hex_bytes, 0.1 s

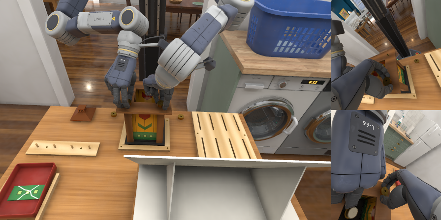R -100 390 470, 1 100 -1, -31 0 -95, 21, tips 14 28 124, 25 64 125, 6 65 125, -10 41 57, -22 42 52. L 11 390 470, 1 100 0, 38 -1 -92, 21, tips 18 -29 124, 24 -64 125, 6 -65 125, -9 -41 57, -22 -40 52. Base. Camera 577, 4 67 74, 100 -6 0

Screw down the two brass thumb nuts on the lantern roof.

7FB7F87FE8077F9811BBE7FE7E7802805811801800816801800800800800800800800800800800800815BCC7FF8148028017EE8018027EF801800800800800800800800800800
